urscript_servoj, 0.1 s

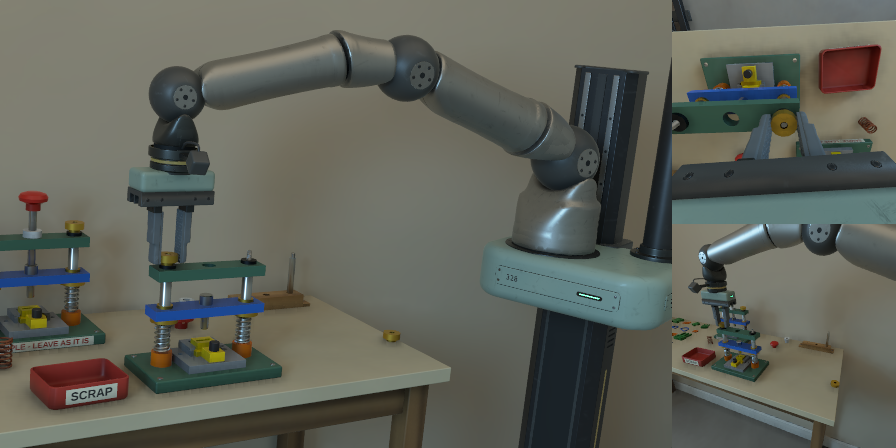R joints 21 64 -9 42 9 75 80, 690 -297 981, 0 0 -100, 95 -31 0, 28. Torso joints 579. Base. Camera 1640 654 1304, -80 -56 -19, -59 80 9
servoj([0.3706, 1.1156, -0.1643, 0.7307, 0.1520, 1.3024, 1.4038])
rq_move(190)
set_torso([0.579])
set_base([0.000, 0.000, 0.0000])

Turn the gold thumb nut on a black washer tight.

servoj([0.3698, 1.1157, -0.1670, 0.7307, 0.1546, 1.3024, 1.4189])
rq_move(255)
set_base([0.000, 0.000, -0.0001])
